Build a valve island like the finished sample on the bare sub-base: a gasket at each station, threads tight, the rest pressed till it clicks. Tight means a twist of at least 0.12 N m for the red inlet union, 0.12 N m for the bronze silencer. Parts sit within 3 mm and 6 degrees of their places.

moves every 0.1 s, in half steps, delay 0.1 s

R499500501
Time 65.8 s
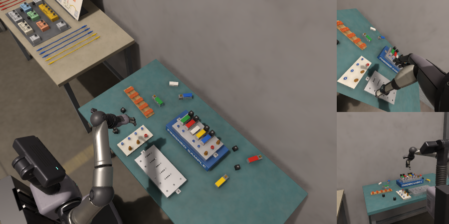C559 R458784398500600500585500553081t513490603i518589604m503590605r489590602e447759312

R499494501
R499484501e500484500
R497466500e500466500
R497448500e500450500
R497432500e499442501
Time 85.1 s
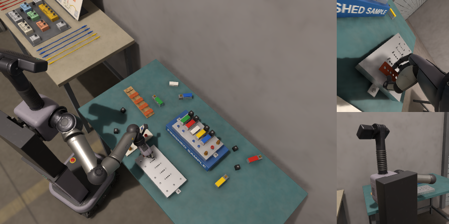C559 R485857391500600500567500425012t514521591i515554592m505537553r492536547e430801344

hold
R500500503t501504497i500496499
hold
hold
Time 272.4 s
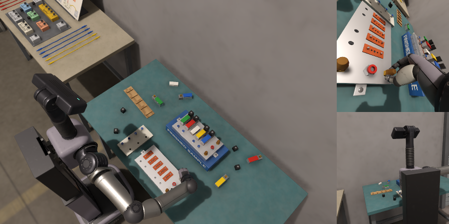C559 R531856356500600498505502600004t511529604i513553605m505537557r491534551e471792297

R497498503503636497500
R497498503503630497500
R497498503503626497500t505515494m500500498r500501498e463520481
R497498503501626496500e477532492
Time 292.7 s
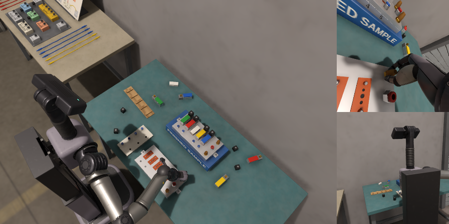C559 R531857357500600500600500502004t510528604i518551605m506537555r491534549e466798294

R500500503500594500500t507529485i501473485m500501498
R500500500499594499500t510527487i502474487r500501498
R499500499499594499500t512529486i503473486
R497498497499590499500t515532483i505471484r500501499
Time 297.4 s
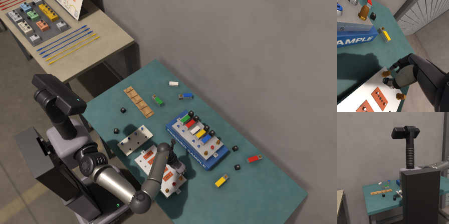C559 R527843367500600500587500451016t512519604i513558606m505537563r492534555e483778310

R443502612500420500500
R440504609500420500500
R436506608500420500500e519482538
R433506605500422500500e519484541
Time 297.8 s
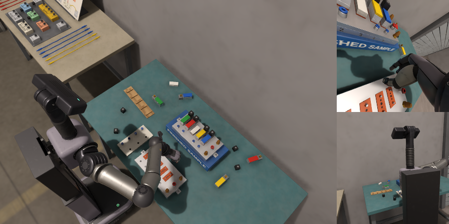C559 R519843384500600500599500490016t512519604i513558606m505537563r492534555e486773316

R432506603500422500500
R427506602501420501500
R424506599501420501500
R422506597501420501500
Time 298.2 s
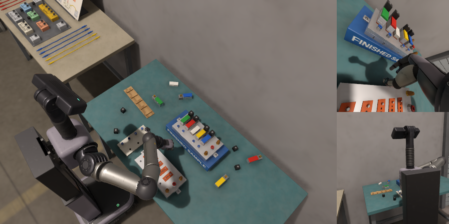C559 R510844398500600499597500525016t512519604i513558606m505537563r492534555e488771322

R419506594500420500500
R417506592500420500500
R414506590500420500500
R411506587501422501500
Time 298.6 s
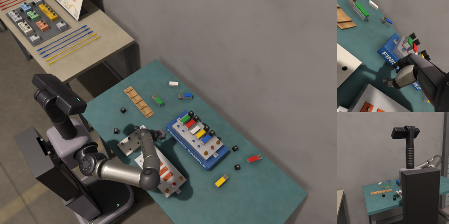C559 R497845414501600499575500567016t512519604i513558606m505537563r492534555e492767333

R409508584501422501500
R408514581501422501500
R407522577501424501500
R419534564500436500500
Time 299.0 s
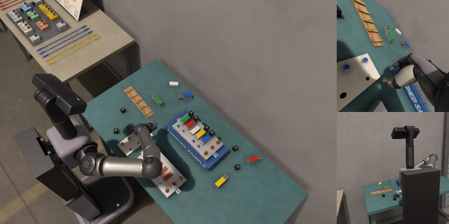C559 R486847425500600499546500589016t512519604i513558606m505537563r492534555e493765342

R439544547500454500500
R461540529500472500500
hold
R492514506501494501500
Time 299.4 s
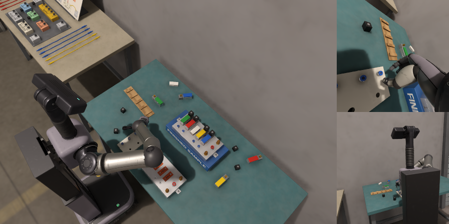C559 R476852434501600499519501598016t512519604i513558606m505537563r492534555e494767353

R496504502
hold
hold
R497502500t501501500
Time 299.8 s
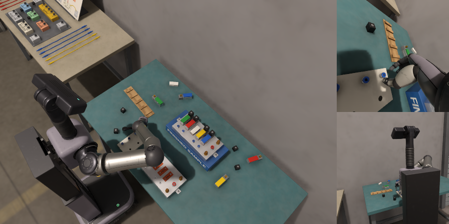C559 R475854434500600500517500599016t512519604i513558606m505537563r492534555e495768354

R499514501
R500528500
R500536500
R499534499
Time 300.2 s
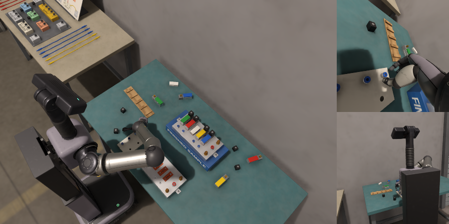C559 R475857434500600500517500599015t513520604i513558606m505537563r492534555e495771354

R499524501
hold
hold
hold
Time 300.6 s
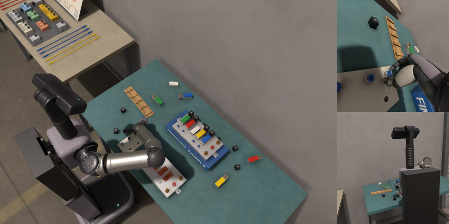C559 R475860434500600500517500599015t513520604i513558606m505537563r492534555e496774355

R497500500
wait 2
Re505524483
Re509544470
Re510564460
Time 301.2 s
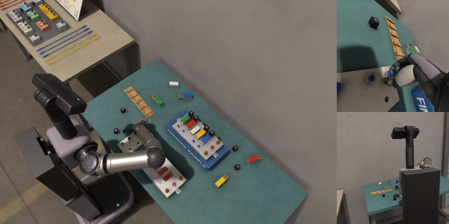C559 R474861434500600500517500599015t513520604i513558606m505537563r492534555e496776353

Re509572456
Re505578460
Re501568465
hold
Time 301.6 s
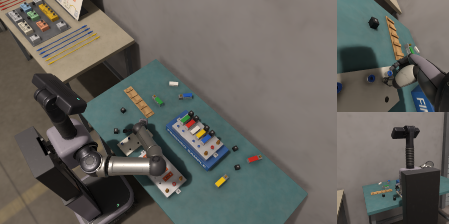C559 R474861434500600500517500599015t513520604i513558606m505537563r492534555e497787347

hold
hold
R499498501
hold
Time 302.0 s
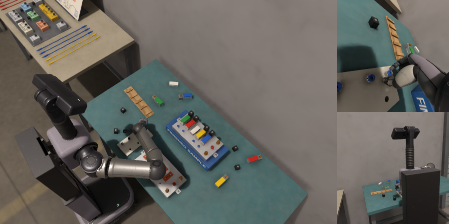C559 R475860434500600500517500599015t513520604i513558606m505537563r492534555e497790346

hold
Rt500504500i500495500
Ri500494500
Rt500504500i500494500
Rt499504500i500494500
Rt500504500i501494500
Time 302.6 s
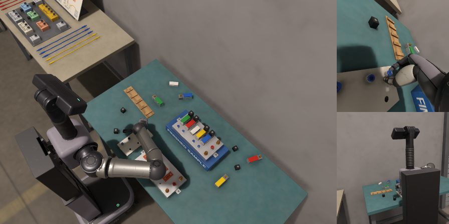C559 R475860434500600500517500599008t513525604i513552606m505537563r492534555e497790346

Rt500504500i501494500
Rt500501500i500497499
Rt501505498i501493497m500500499r500500499
Rt501509497i501490496m500500497r500500497
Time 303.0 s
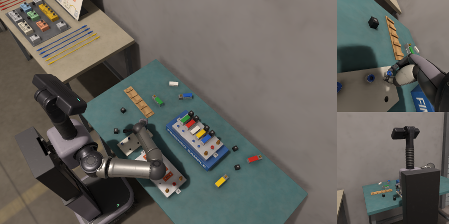C559 R475860434500600500517500599005t513525605i513549606m505537563r492534555e497790346

Rt501512496i502489496
R497498500m500500497
R497488500i502489496m500500497r500500498
R497474497500498500500r500500498
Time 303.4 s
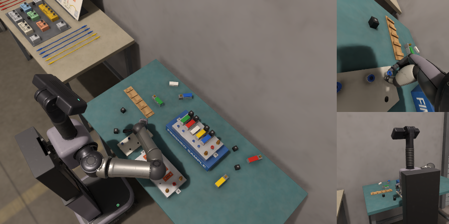C559 R475860434500600500517500599004t513527604i513549605m505537559r492534552e497790346

R498452484500488500500m500500497r500500498
R499436463500476500500
R500436431500456500500m500500498r500500498e481458413
R501448404500438500500m500500498e471466386
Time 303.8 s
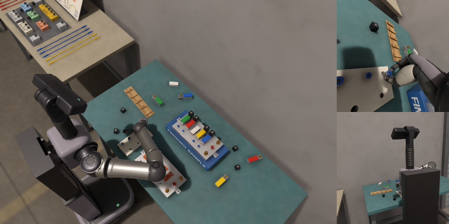C559 R475854431500600500510500600004t513527604i514549605m505537556r492534551e497786343

R502464385500426500500e460484371
R500476378500420500500m500500498r500501498e453500372
R500482376501418501500e446518380
R497486376501416501500m500500498
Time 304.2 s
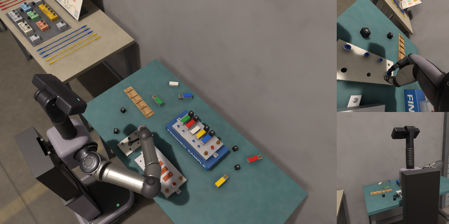C559 R475848414501600499474501597004t513527604i514549605m505537555r492534548e492782325

R497490373501416501500
R497494373501416501500r500501499
R497504381500420503500
R498516393500428503500
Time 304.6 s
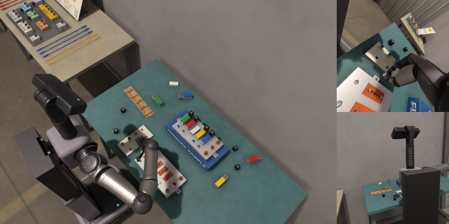C559 R475847395501600500436501577004t513527604i514549605m505537553r492535547e483786309

R498530421499446501500
R500538448499464501500
R498532473
hold
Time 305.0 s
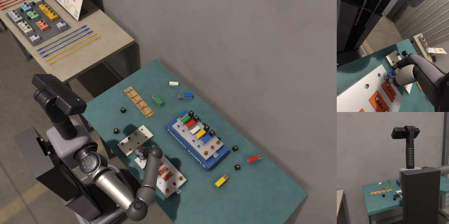C559 R475852383500600501417500556004t513527604i514549605m505537553r492536547e478789303

R498508496
hold
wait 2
R499502504496500499500
R499504504
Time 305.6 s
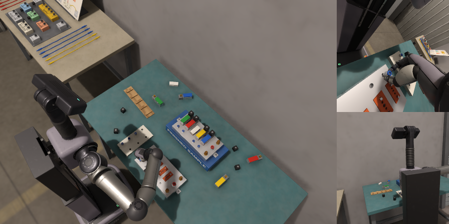C559 R475853382500600500416500555004t513527604i514549605m505537553r492536547e478789303

R497506506493500499500
R497506506493500499500
R496508504
R497508503
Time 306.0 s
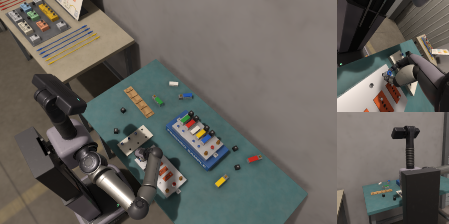C559 R475854382501600497416502555004t513527604i514549605m505537553r492536547e480789305

R497510503
R499508501
R499506501
Rt502511497
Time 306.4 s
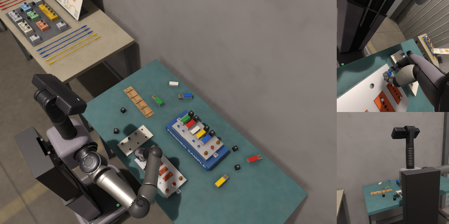C559 R475855383501600496416503555004t513527604i514549605m505537553r492536547e480788306

hold
hold
R499504501t503518494i503483493r500500501
R499506499t504527488i505474487
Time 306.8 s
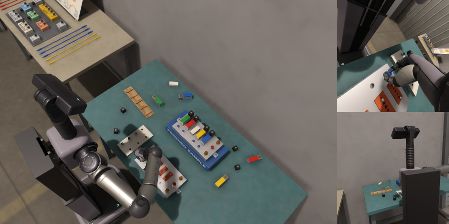C559 R475855383501600496416503555004t513527604i514549605m505537553r492536547e480788306

R499510499i505473486
R499514499t504527487i504473485
R500516500r500500499
R500518500
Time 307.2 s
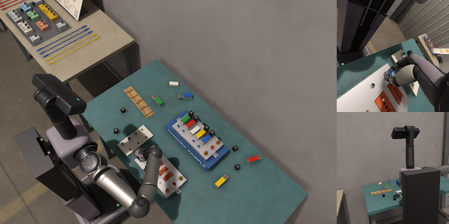C559 R475856383501600496416503555003t513528604i513549605m505537553r492536548e481789306

R500520500
R500522500
R499524501
R500524500
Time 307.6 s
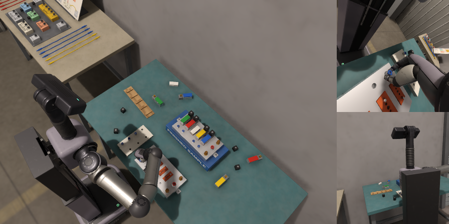C559 R475858383501600496416503555003t514528604i513548605m505537553r492536547e481789306

R500524500t502527488m500501500
R501522499
R501516499
R501508499
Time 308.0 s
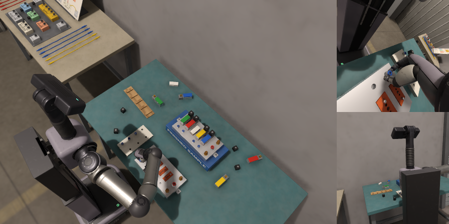C559 R474858383501600497416503555004t514526604i514546604m505538553r492536547e481789307

R501502499
R501496499
R500494500
R500496500
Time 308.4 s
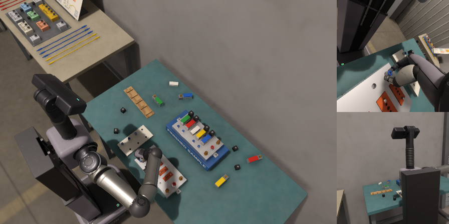C559 R475857382501600496416503555004t513527604i514547605m505538553r492536547e481789306

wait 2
Rt501514495i502485494
Rt500499500i500499500
Rt500498500i500501500
Rt500497500i500502500
Rt500497500i500503500
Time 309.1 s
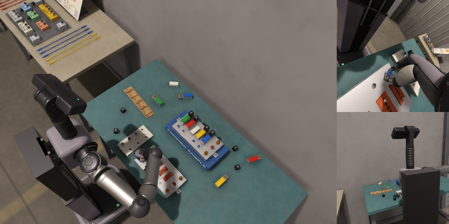C559 R475857382501600496416503555007t513525604i513550605m505538553r492536547e481789306

Rt500495500i500507500m500500502r500499502
Rt500496500i500508499m500497504r500499504
Ri500506500m500499504r500500505
Rm500499506r500499505
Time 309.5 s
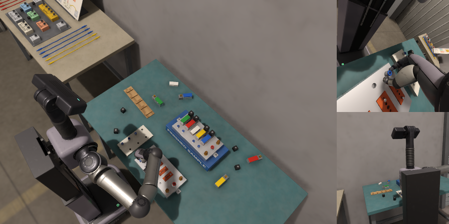C559 R475857382501600496416503555014t513520604i513556605m505537555r492535549e481789306

Rt500500501m500500505r500499505
R499490501m500500502
R499476501m500500502
R495458514m500500502r500500501
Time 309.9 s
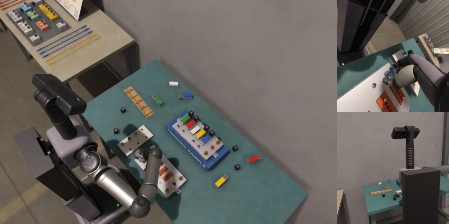C559 R475857382501600496416503555015t513520605i513559605m505536560r492534555e480789306

R490444537500504500500
R483444573500506500500
R476458609503510500500e556472584
R469474639504510501500e569468616
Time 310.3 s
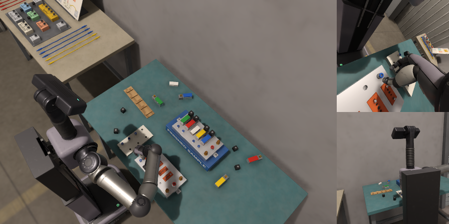C559 R473849388501600496417503556015t513520605i513559605m505536562r492534555e484785311

R463490655504512501500e568472637
R460502658504512501500e560478649
R462514652506512500500
R468526629506510500500
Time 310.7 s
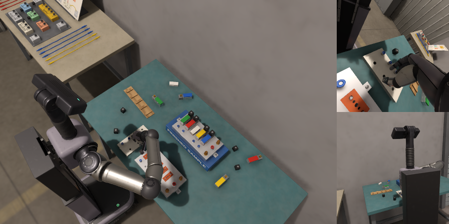C559 R469848410500600497421502561015t513520605i513558605m505536562r492534555e494781332

R477536594506508500500
R484536557
R491526527
R495514511
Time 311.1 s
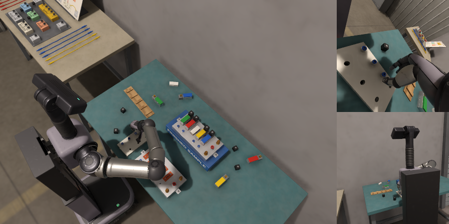C559 R466852425500600499423501564015t513520605i513558605m505536562r492534555e497782345

hold
hold
hold
hold
R499516501
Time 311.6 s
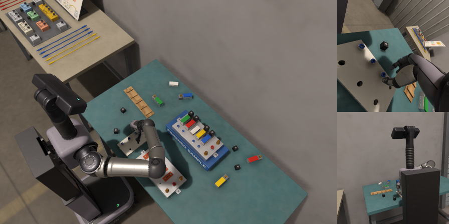C559 R465854426500600500423500564015t513520605i513558605m505536562r492534555e497783345

R497530503500502500500
R497540503
R497540503
R499528501
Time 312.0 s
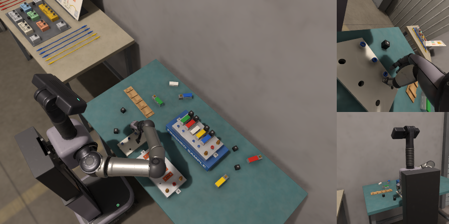C559 R465857426500600500424500565015t513520605i513558605m505536562r492534555e497784346

R497516500
R497506500
hold
hold
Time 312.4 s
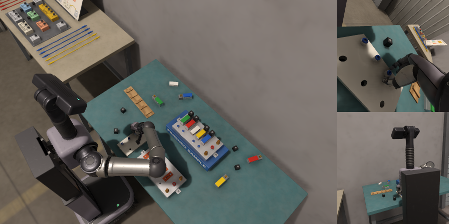C559 R465861426500600500424500565015t513520605i513558605m505536562r492534555e497785347

hold
Rt500506500i500495500
hold
Rt500506500
Rt500506500i500495500
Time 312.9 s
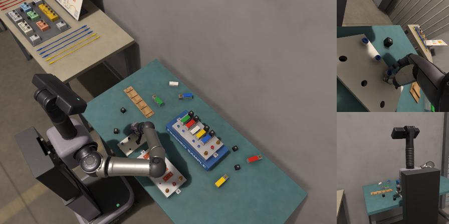C559 R465861426500600500424500565008t513525605i513555605m505536562r492534555e497785347

Rt500506500i500495500
Rt500506500i500495500
Rt500503499i500497499
Rt500508497i501493497m500500499r500500499
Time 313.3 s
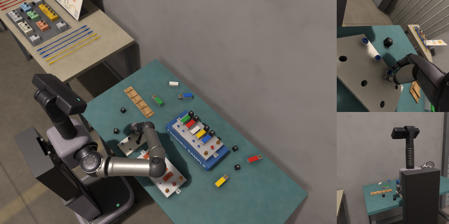C559 R465860426500600500424500565004t513528606i513552606m505536562r492534555e497785347

Rt501512495i502489495m500500497r500500497
Ri502489496
R499494501t501512496i502489497m500500497
R499484501m500500497r500500498
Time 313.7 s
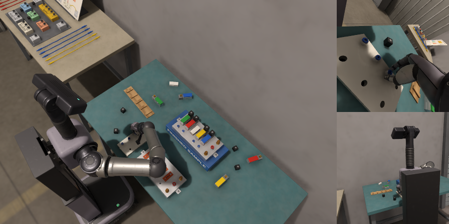C559 R465861426500600500424500565002t513529604i514551605m505536560r492534553e497785347

R501464493500498500500i501488496r500500498
R505442477m500500497r500500498
R516432446500496500500e488482425
R530438405500494500500m500500497r500500498e476492383
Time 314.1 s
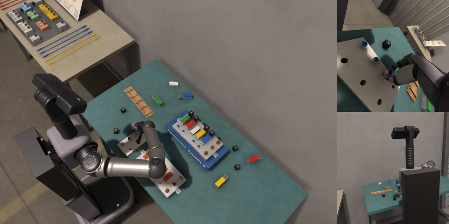C559 R466854423500600500423500564002t513529604i513551605m505536556r492534550e497782343

R542454369500492500500e461506355
R549468348500490500500e444516341
R551478336499488501500m500501498r500501498e427526336
R551486333497488500500
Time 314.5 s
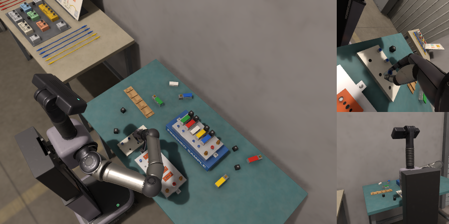C559 R472848406500600501421500561002t513529604i513551605m505536554r492534549e492783326

R547498340497488500500
R543512353499490501500
R534526383499490501500r500501499
R524536423
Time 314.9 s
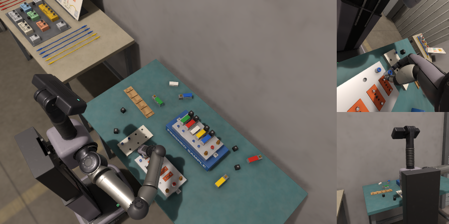C559 R480848380500600501417500556003t513529604i513551605m505537553r492535547e476789301

R512536459
R505526483
hold
hold
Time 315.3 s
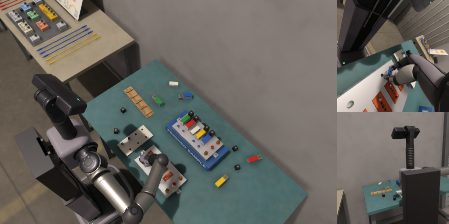C559 R482853374500600500416500555003t513529604i513551605m505537553r492536547e474791299

hold
hold
R501502501499500501500
R503504500497500503500
R503508500
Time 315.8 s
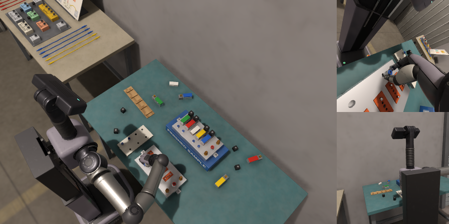C559 R482853374499600500416500555003t513529604i513551605m505537553r492536547e474791299

R501508501
R500510500
R499508501
R499506501
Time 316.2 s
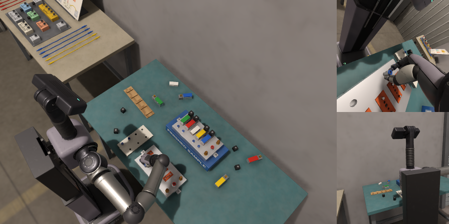C559 R482855374498600499416499555003t513529604i513551605m505537553r492536547e475790300

hold
R500502500
hold
hold
